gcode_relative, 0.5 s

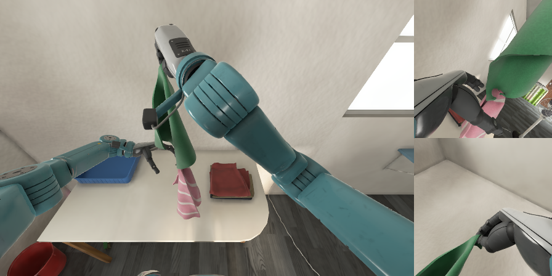R 457 90 902, 77 36 -53, 48 23 85, 0, tips 15 46 121, 22 55 126, 6 54 124. L 492 161 525, -52 -74 -43, -82 57 0, 90, tips 15 6 124, 21 -100 125, 4 -99 126. Base. Head 0 42. Camera 94 0 1011, 74 0 -67, 0 -100 0

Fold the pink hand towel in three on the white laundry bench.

T1 G91 G1 X0.0 Y-0.3 Z-0.6
